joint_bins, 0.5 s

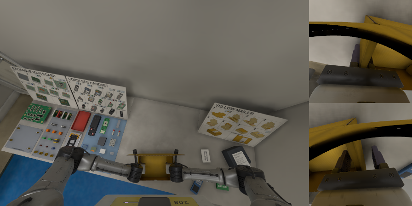R joints 8 34 -92 107 3 -72 91, 103 -119 31, 7 0 -100, 0 -100 0, 56. L joints 23 29 -113 105 8 -71 107, 102 105 28, 7 0 -100, 0 -100 0, 9. Torso joints 598. Base. Head 0 69. Camera 216 0 921, 36 0 -93, 0 -100 0

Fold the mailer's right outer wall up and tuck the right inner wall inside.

128 128 128 128 128 128 128 0 128 128 128 128 128 128 128 0 128 128 128 128 128 128
